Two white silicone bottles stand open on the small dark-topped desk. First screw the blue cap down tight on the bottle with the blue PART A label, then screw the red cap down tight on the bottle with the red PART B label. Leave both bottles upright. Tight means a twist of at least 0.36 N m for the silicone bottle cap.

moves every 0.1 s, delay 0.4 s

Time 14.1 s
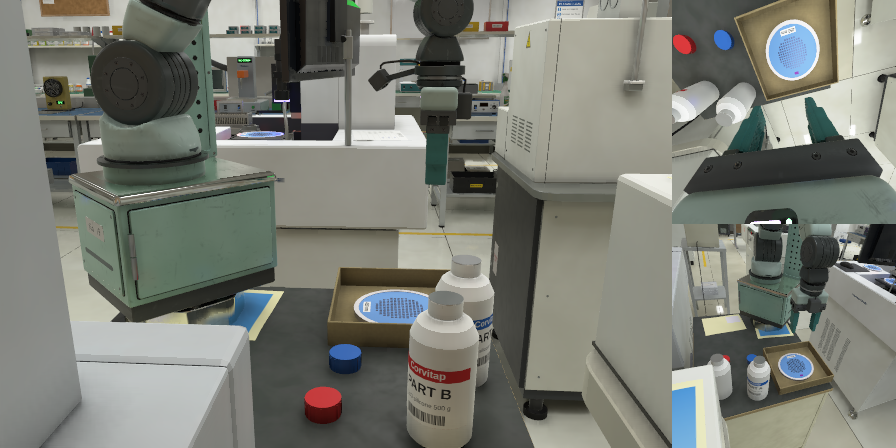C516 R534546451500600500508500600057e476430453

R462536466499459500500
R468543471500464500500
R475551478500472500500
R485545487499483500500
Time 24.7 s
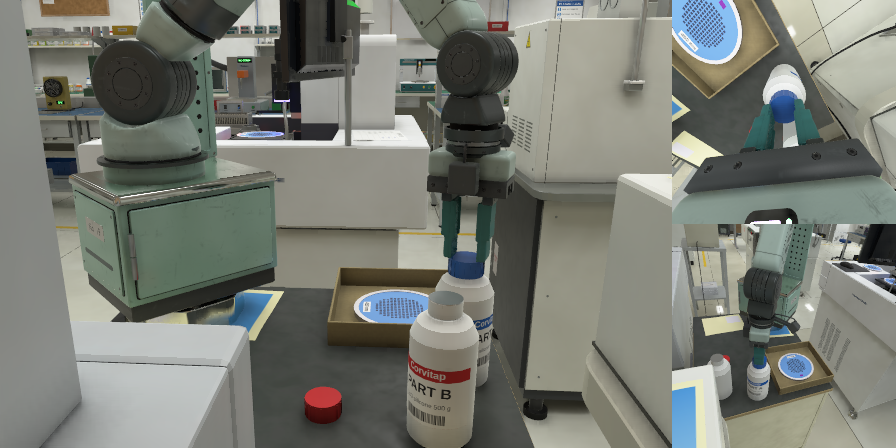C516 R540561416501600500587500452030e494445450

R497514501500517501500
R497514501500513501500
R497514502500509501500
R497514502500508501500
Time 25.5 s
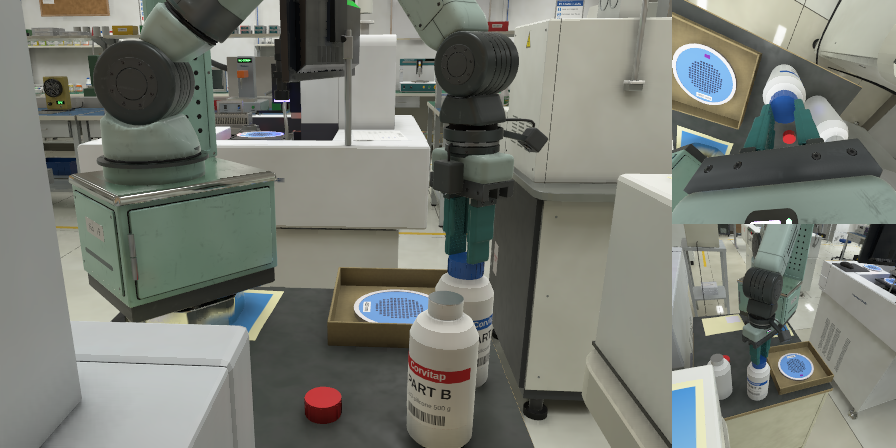C516 R540561416501600500548499412030e496446456

hold
R500497500
R500488500
R499476499500497500527
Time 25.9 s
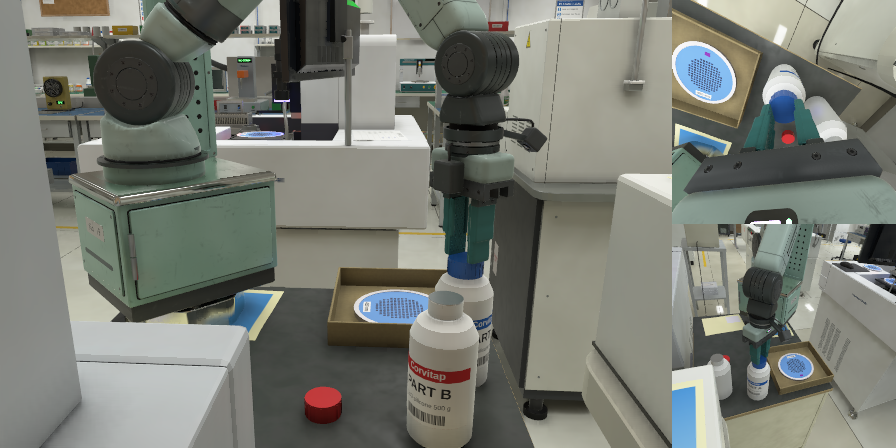C516 R540561416501600500551500414030e496446455

R496466498500486501500
R487460494500475501500
R470464487500466500500
R455472480500461500500
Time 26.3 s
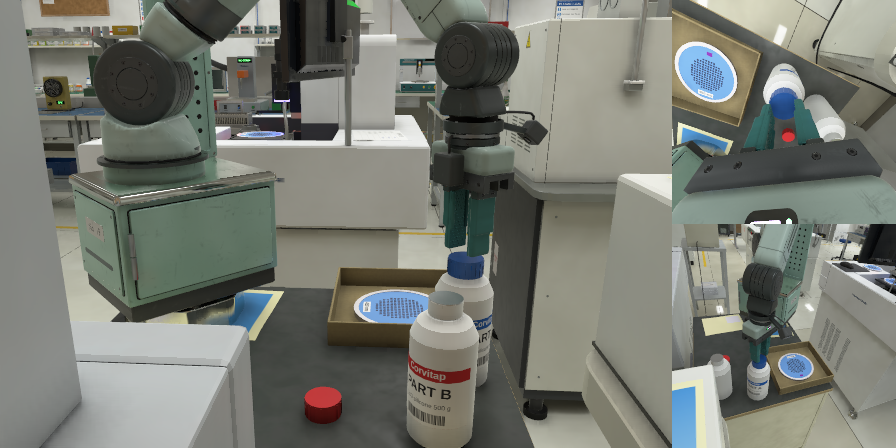C516 R540558416501600500551500414030e495445456

R447486477500459500500
R442497475500458500500
R443505475500459501500
R448514477500459501500
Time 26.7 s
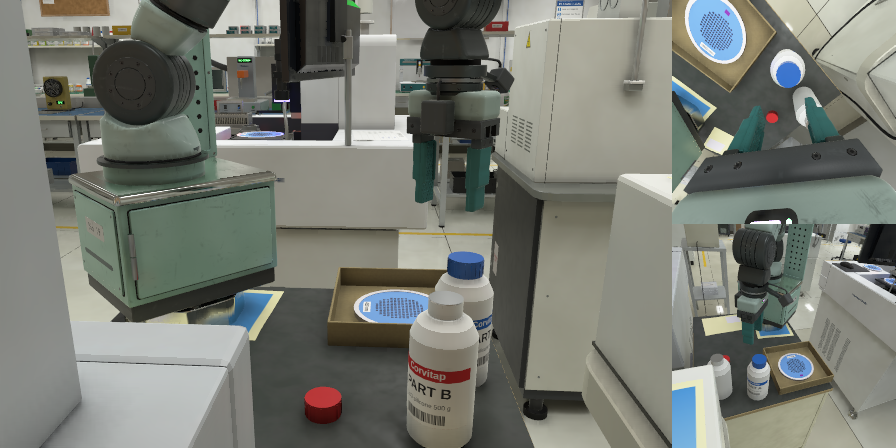C516 R531542412501600500581499441057e483435454

R457531481500458501500
R471547487500459500500
R485556494500459500500
R495562498499460500500
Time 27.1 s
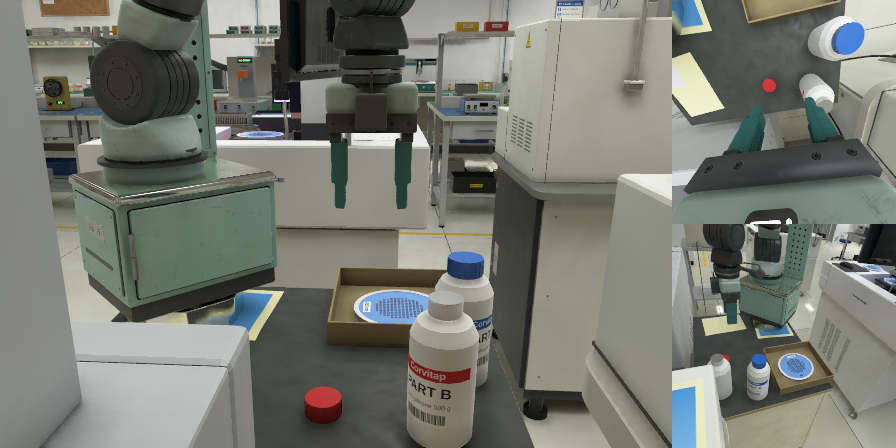C516 R506542401501600500600499501057e468427446

R500562500499468500500
R500558500500477500500
R500543500500488500500
R500526500
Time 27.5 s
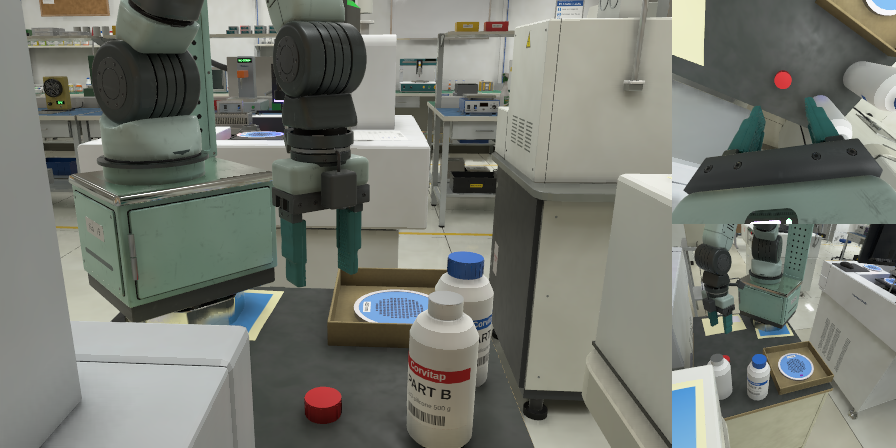C516 R495563396500600500580500560057e469432431

R500512500
R500505500
hold
hold
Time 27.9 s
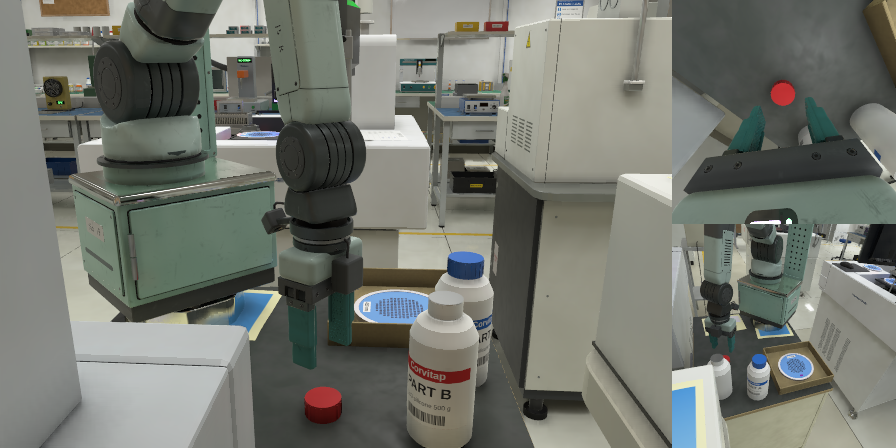C516 R495585396500600500560500580057e479447415

hold
R500514500
R500528500
R499530500
R499527500
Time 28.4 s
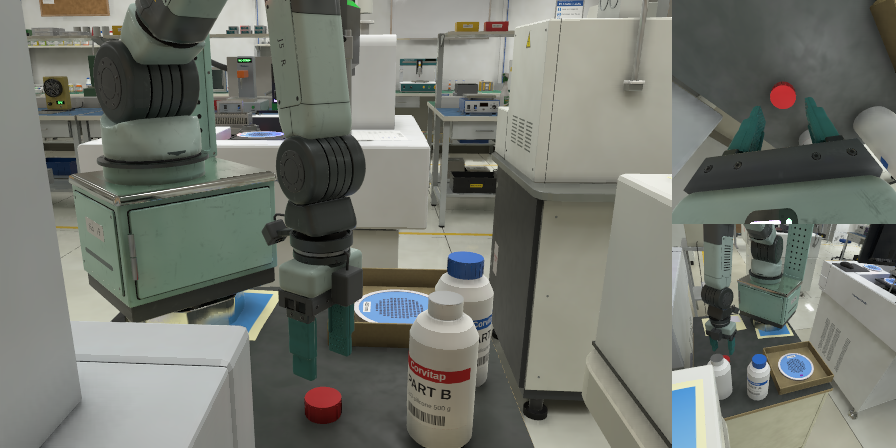C516 R495587396500600500560500580057e480450413

R500519500
R500512500500500500460
R500505500500500500460
R500501500500500500460
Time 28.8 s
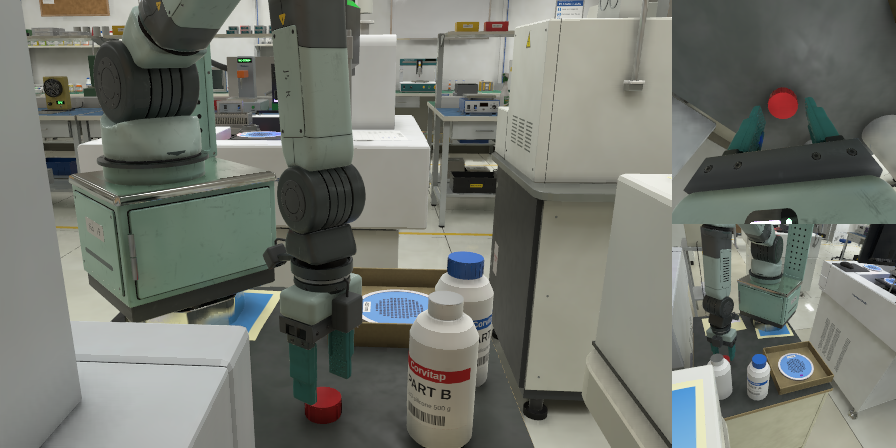C516 R495597396500600500560500580057e484458408

hold
R500500500500500500460
R500500500500500500490
R500498500500500500490
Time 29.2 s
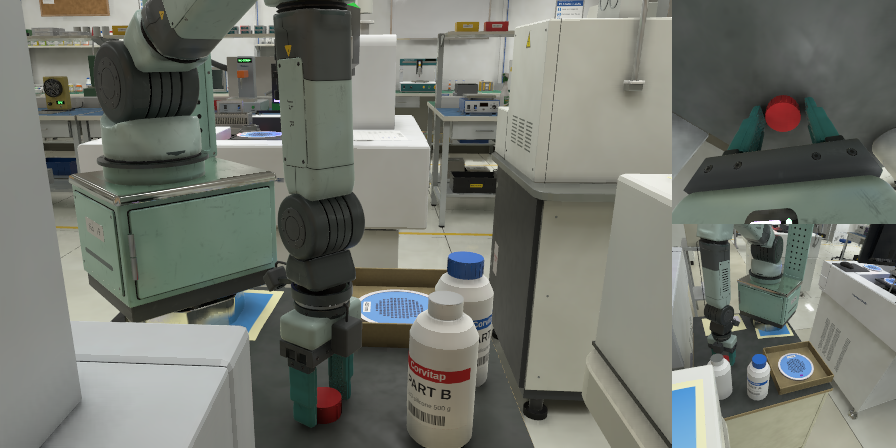C516 R495603396500600500560500580056e486463406

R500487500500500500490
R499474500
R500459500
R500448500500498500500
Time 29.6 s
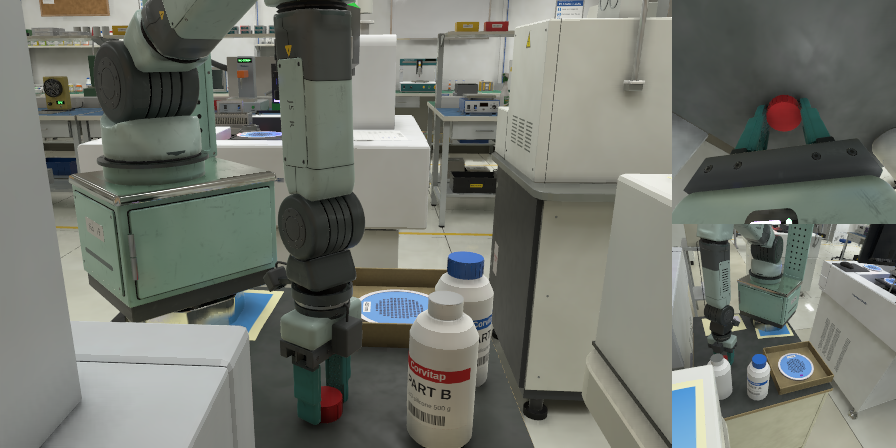C516 R495603396500600500560500580044e486463406

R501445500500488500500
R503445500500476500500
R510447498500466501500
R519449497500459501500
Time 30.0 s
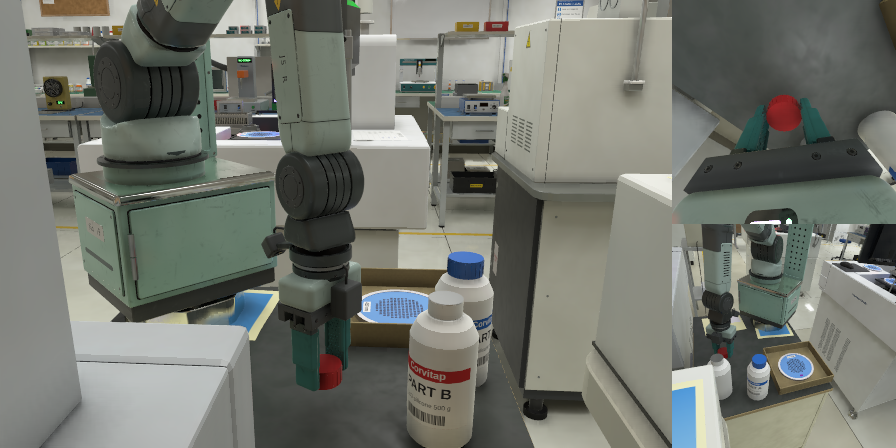C516 R495589396500600500560500580045e482454411

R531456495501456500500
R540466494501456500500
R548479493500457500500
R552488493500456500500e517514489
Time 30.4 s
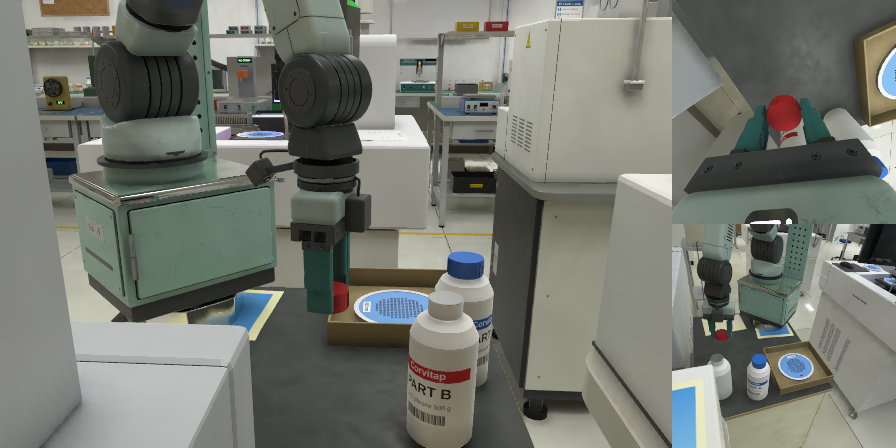C516 R498565396500600499524501597046e469436422

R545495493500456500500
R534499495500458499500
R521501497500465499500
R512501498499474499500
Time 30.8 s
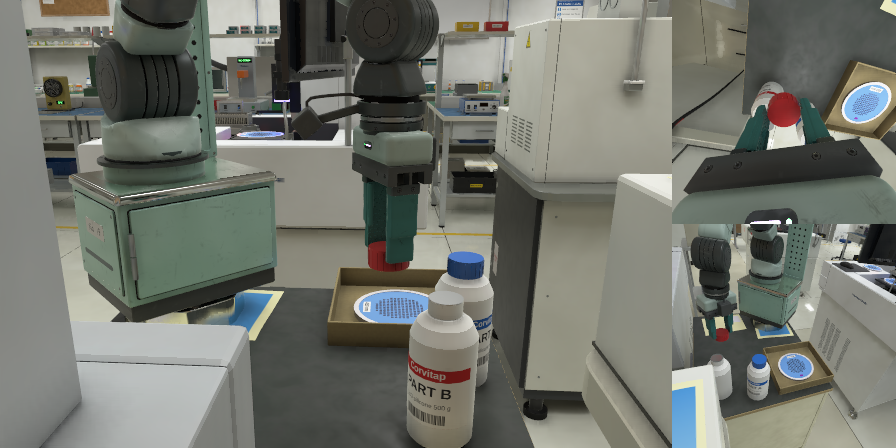C516 R516551393500600500458500591045e466434423

R506502499500486499500
R502504500500495500500
R500505500
hold
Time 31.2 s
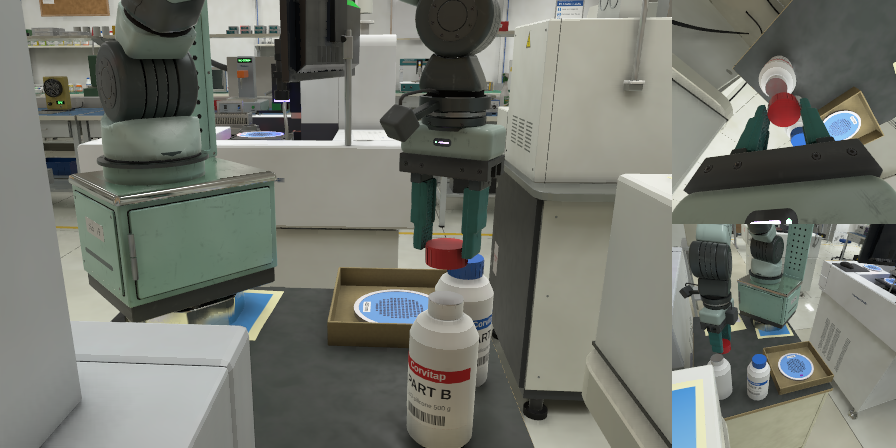C516 R529551391500600500415500553044e471441417

hold
hold
R498505496
R496509491
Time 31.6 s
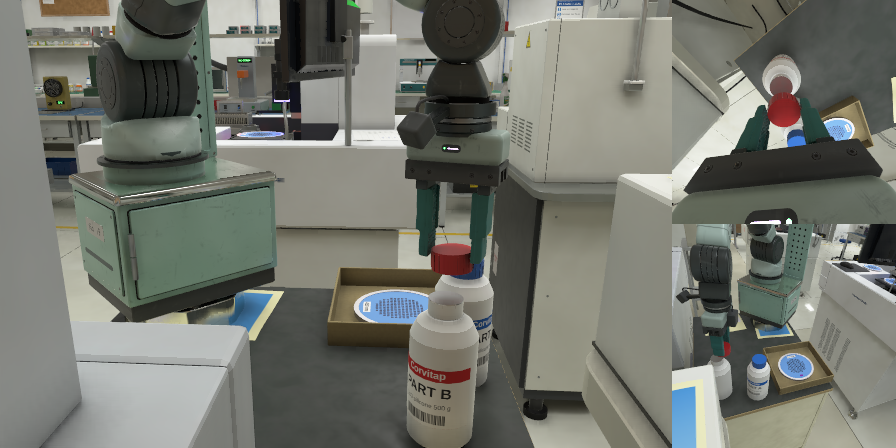C516 R530552391500600500411500545044e472442415

R496510491
R497510493
R498509495
R499508497
R499508499
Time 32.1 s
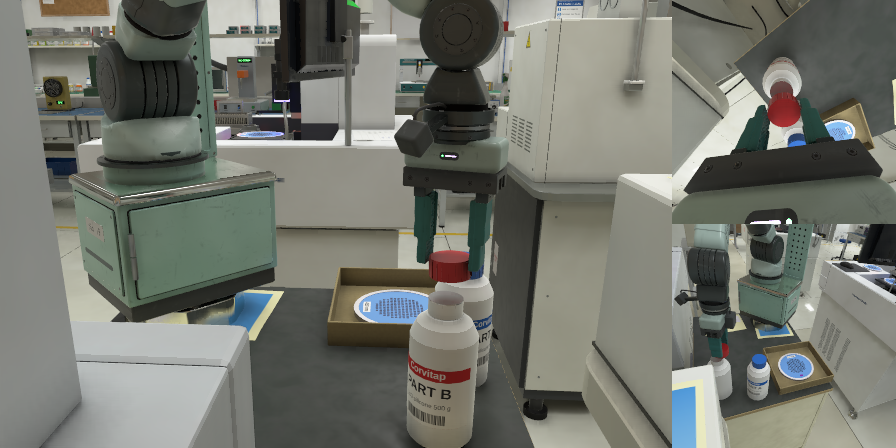C516 R529554389500600500411500545044e472443414

R500507500
R500511500
R499515500
R499513500
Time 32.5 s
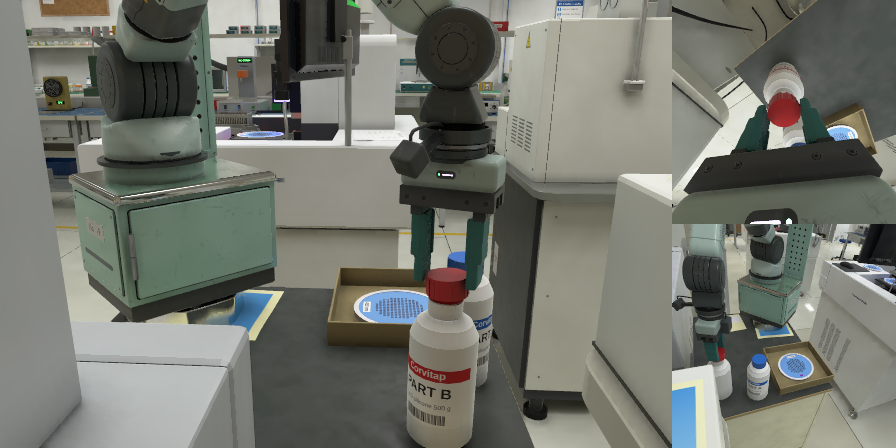C516 R529558387500600500411500546044e473445412

R499509501
hold
hold
R500503501
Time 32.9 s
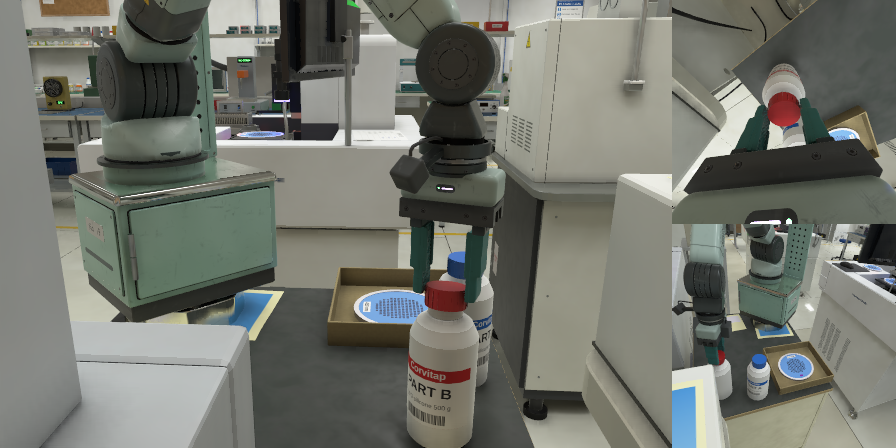C516 R528562387500600500411500546044e474447411

R500501500500500500511
hold
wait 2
R500499500
hold
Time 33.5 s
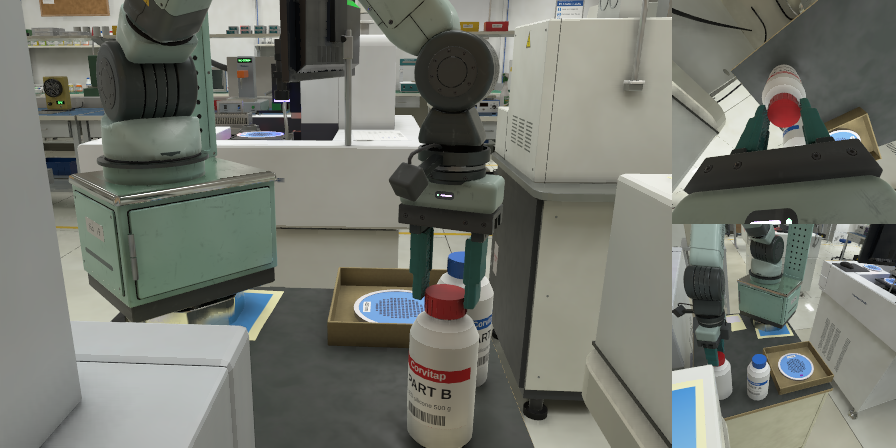C516 R528563387500600500411500545044e474448410

hold
hold
R500503500
R501506500500500500460
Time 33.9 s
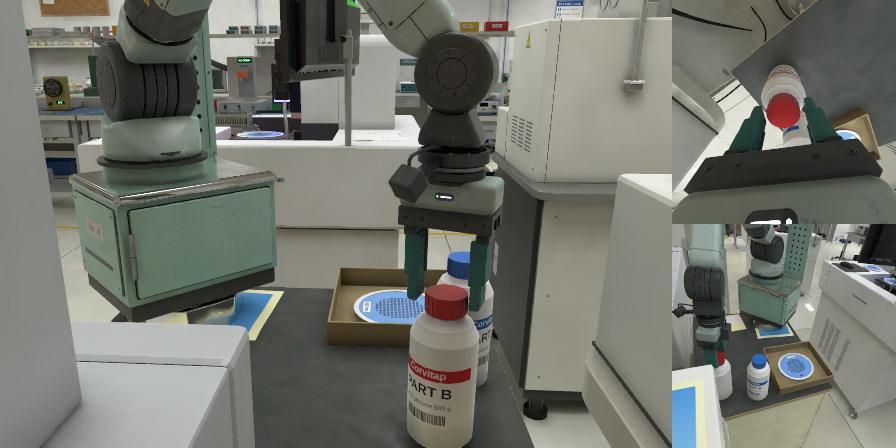C516 R528563387500600500411500545055e474448410

R501505501500500500460
R500501500500500500460
R500500500500500500460
R500500500500500500490
R500501500500500500490
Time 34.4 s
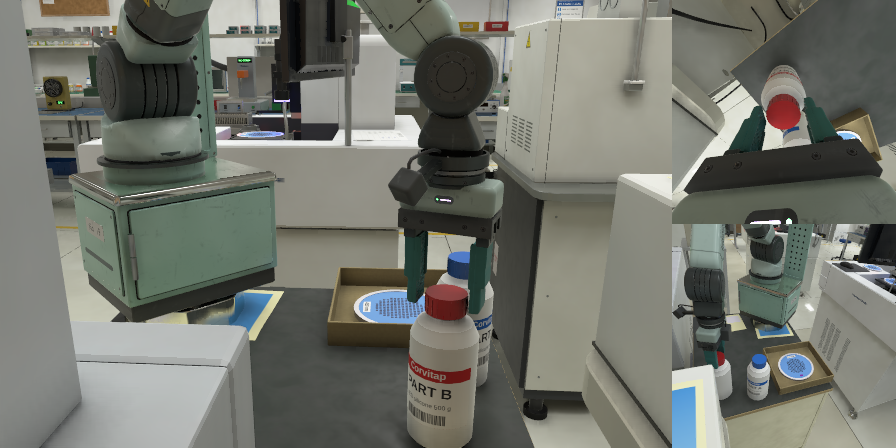C516 R528565387500600500411500545054e475449410

R499503500500500500490
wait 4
R499503500500521500500
R500503500500542500500
R500504500500550500500
R500504500500550500500
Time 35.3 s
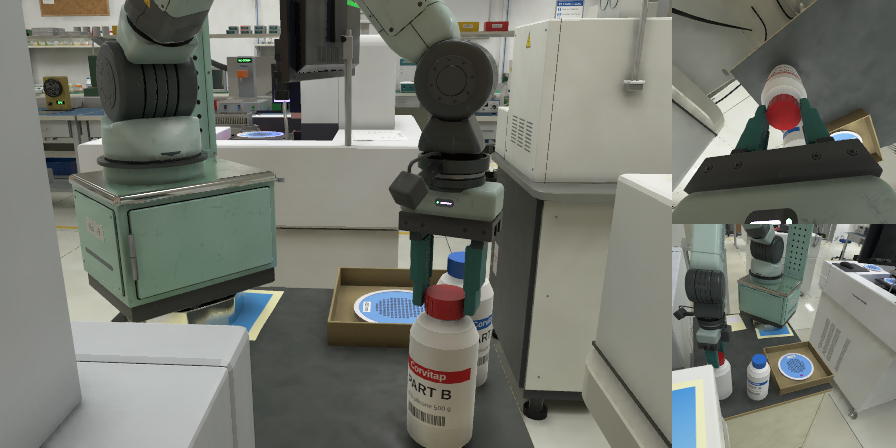C516 R528565387500600500411500545044e475449410

R500504500500551500500
R500504500500551500500
R500504500500549500500
R500504500500550500500
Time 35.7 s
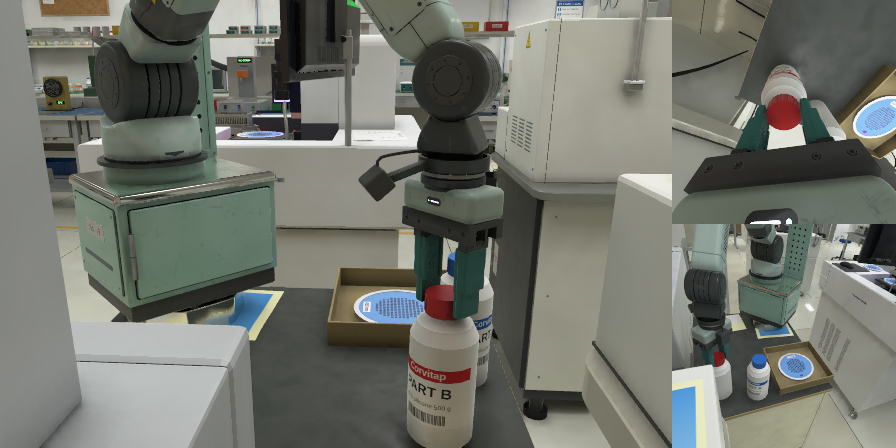C516 R529565387500600500451500587044e478448414

R500504500500551500500
R500504500500551500500
R500504500500549500500
R499504500500551500500
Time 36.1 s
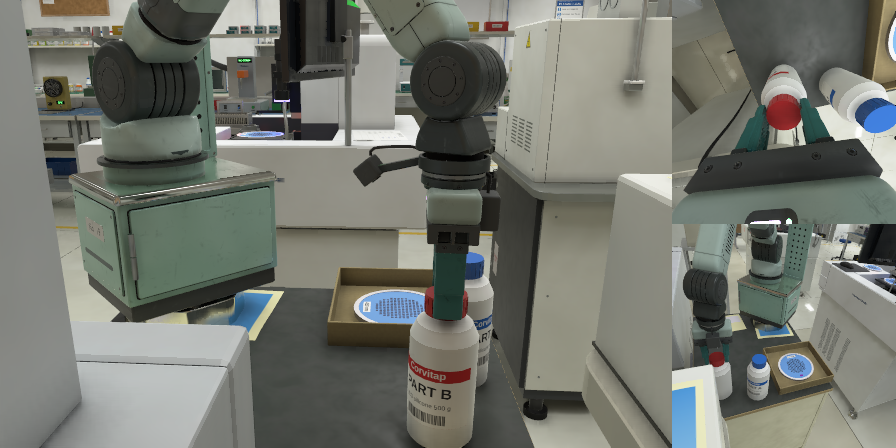C516 R529565387500600500533500594044e484447421

R499504500500550500500
R499504500500550500500
R499504500500550500500
R499504500500549500500
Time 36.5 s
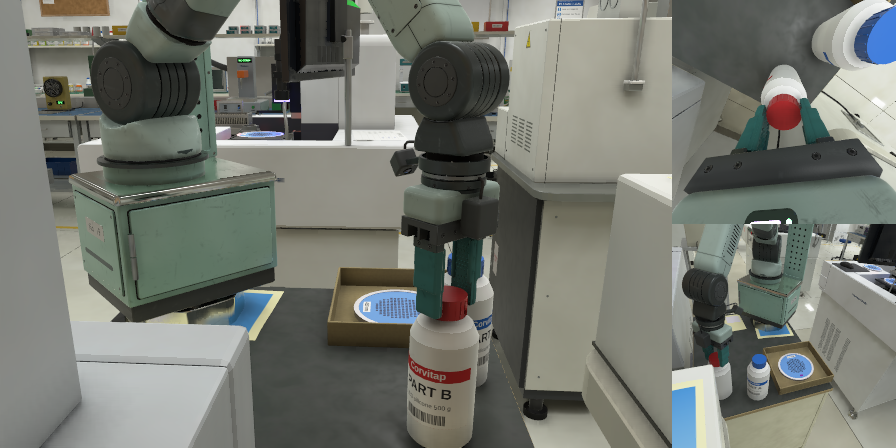C516 R529565387500600500589500545044e489448427

R499504500500551500500
R499504500500550500500
R499504500500549500500
R499504500500550500500e514510516
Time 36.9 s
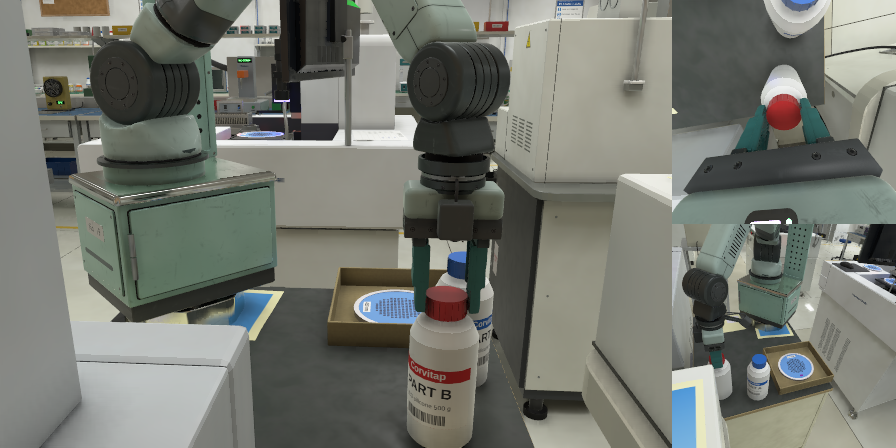C516 R528565387500600500598500482044e492449431

R499504500500550500500
R499504500500547500510
R499503500500529501509
R499503500500510501500
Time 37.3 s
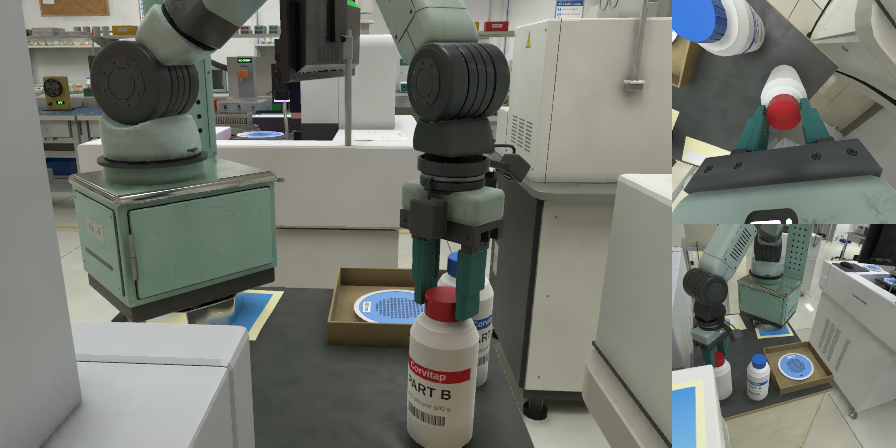C516 R528565387500600500559500419044e497451437

hold
R500499500
R500489500
R501480500
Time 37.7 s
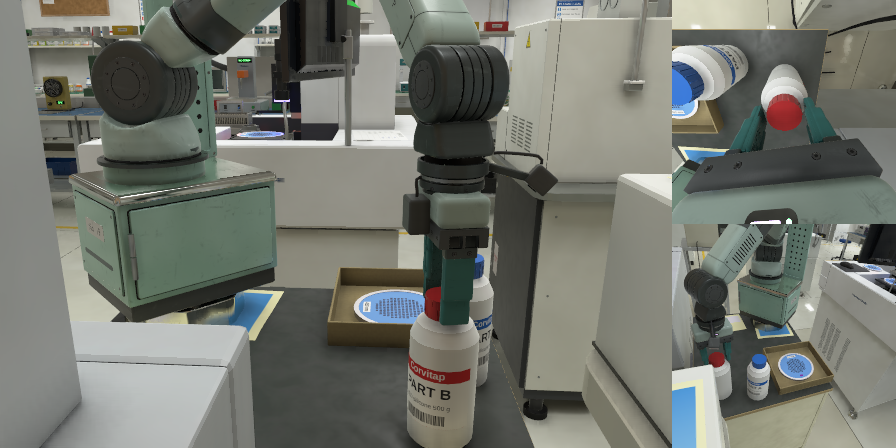C516 R528566387500600500510500400054e501455443

R501485500500499500500
R500496500500498500477
hold
hold
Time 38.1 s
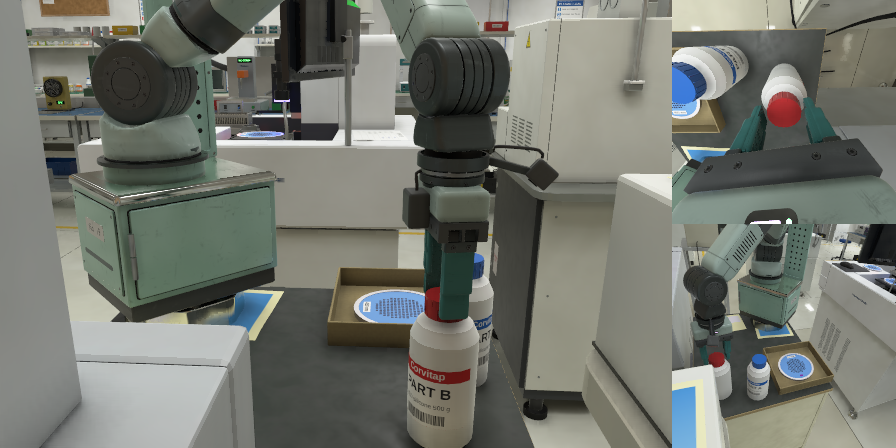C516 R528563386500600500509500400053e501454443

hold
hold
hold
hold
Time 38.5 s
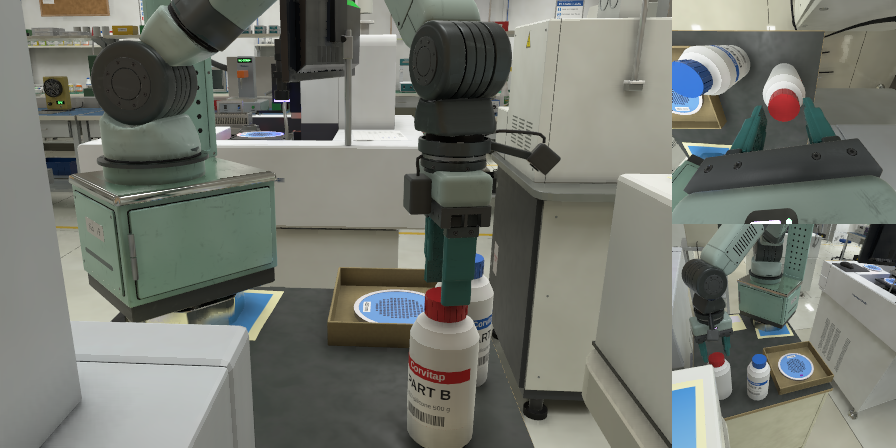C516 R528560386500600500511500401045e499452444

R500505501
R499509501
R499509501
R498512501
hold
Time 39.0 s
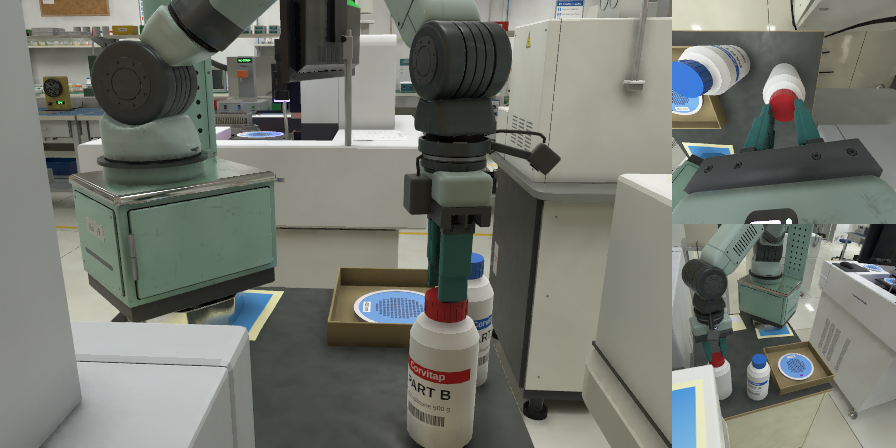C516 R528561387500600500511500401030e500452444

hold
R498513502500516501500
R498515503500532501500
R498515503500531501500
R498515503500522501500
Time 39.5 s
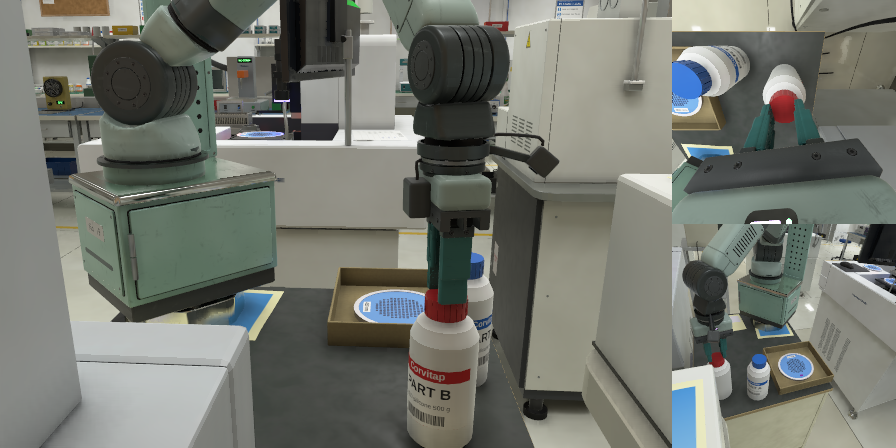C516 R528561387501600500511500401030e500452444

R497515503501519501500
R497515503501517501500
R498515503501513501500
R498515503500510501500
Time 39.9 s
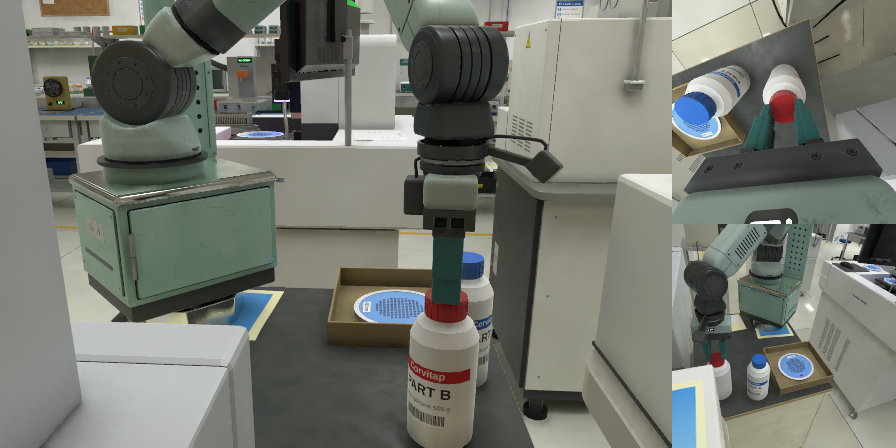C516 R528561387501600499475500403030e502454447

R498515503500508501500
R500500500500499500500
hold
hold
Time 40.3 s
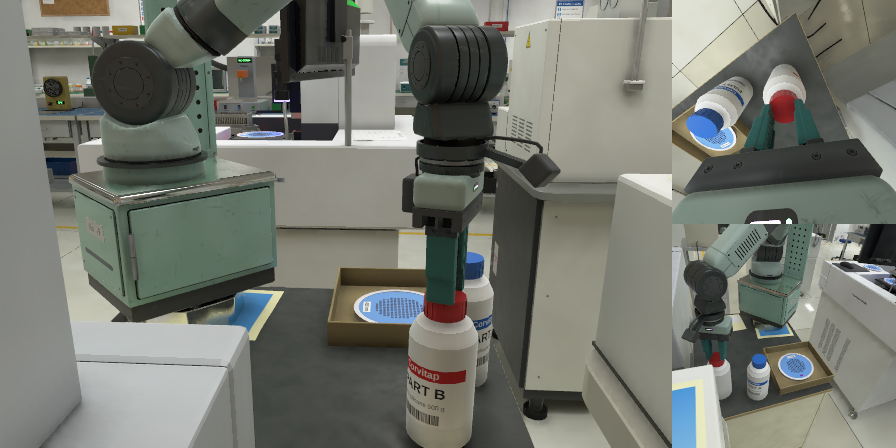C516 R528561387501600500456500410030e503455448

hold
hold
R500490500
R500479500501500501540
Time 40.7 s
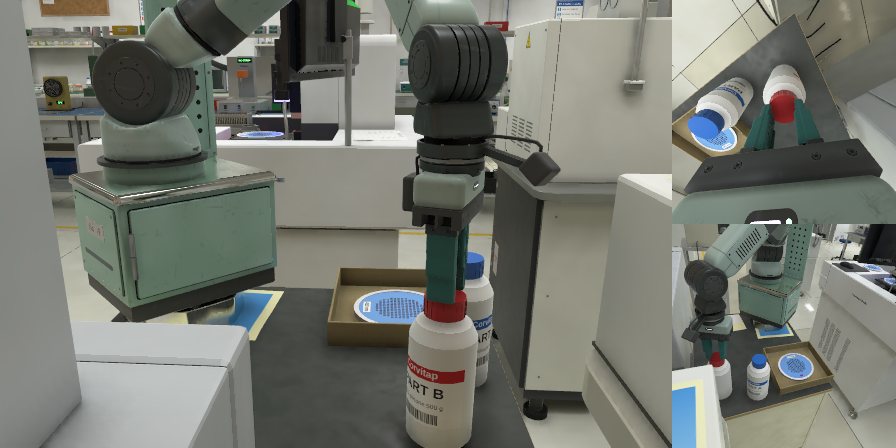C516 R528561387501600499456500410030e503455448

R500470500501500501540
R500465500500500500540
R500459500500500500540
R500455499500500500529
R500467500
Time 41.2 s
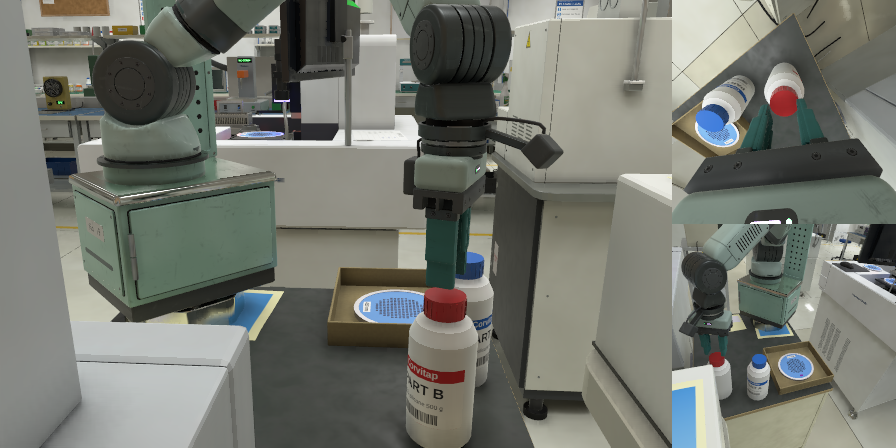C516 R528553387500600500455500411050e500451450

R500482500
R500494500
hold
R500500500
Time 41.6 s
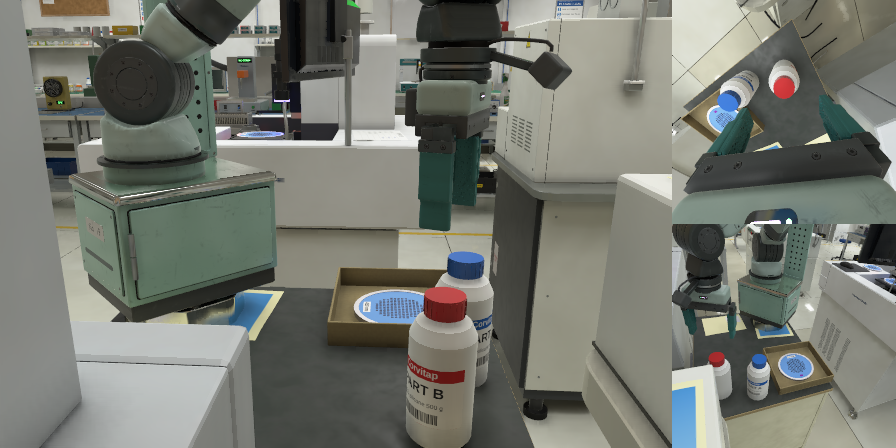C516 R528537387500600500455500410094e495445452

hold
hold
hold
hold
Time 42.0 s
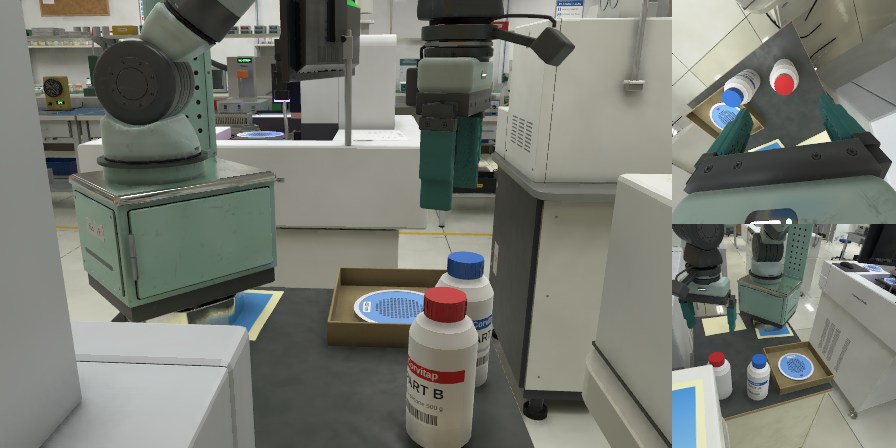C516 R528535387500600500455500411094e494444453

hold
hold
hold
hold
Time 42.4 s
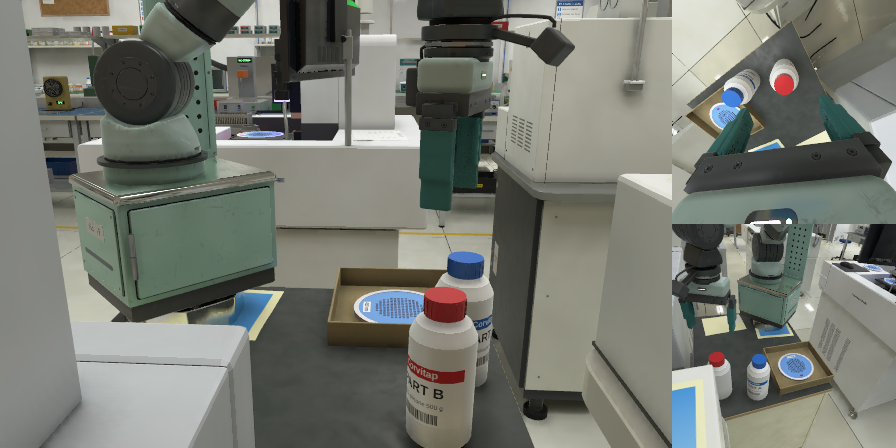C516 R528535387500600500455500411094e494444453

hold
hold
hold
hold
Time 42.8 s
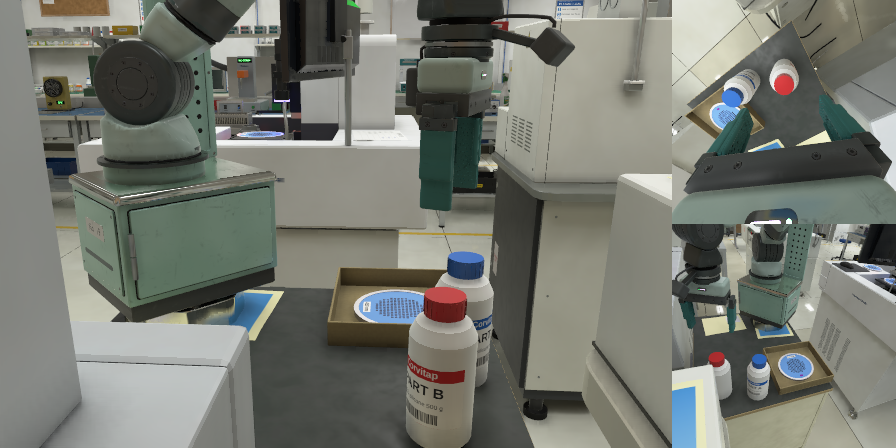C516 R528535387500600500455500411094e494444453

done
